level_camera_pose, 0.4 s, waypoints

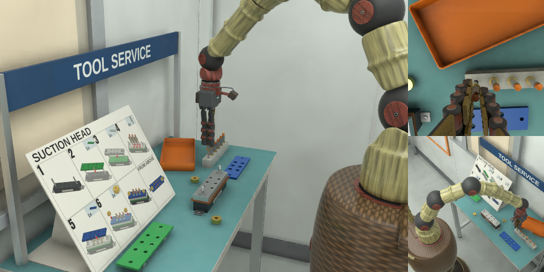R 30 507 1383, 0 100 0, 34 0 94, 9. Base. Camera 605, 1 34 94, 100 -3 0
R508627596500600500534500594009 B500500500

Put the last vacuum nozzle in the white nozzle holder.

R508628596500600499534500594000
